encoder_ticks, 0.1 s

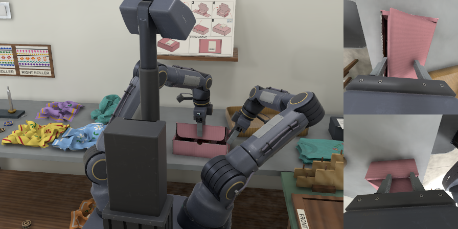R joints 44 42 59 89 -29 67 -72, 498 -192 80, 1 48 -88, -100 0 -1, 49. L joints -58 52 -37 75 8 63 -64, 500 -68 112, 16 -1 -99, 99 -1 16, 71. Torso joints 388. Base. Camera -960 -275 801, 90 21 -39, 22 -98 -1
2547,2529,2714,3065,1717,2807,1230,49,1384,2634,1626,2903,2136,2764,1325,71,388,0,0,2048

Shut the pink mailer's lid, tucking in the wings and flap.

2542,2536,2703,3072,1703,2798,1234,50,1334,2631,1592,2977,2128,2666,1344,70,387,0,0,2048
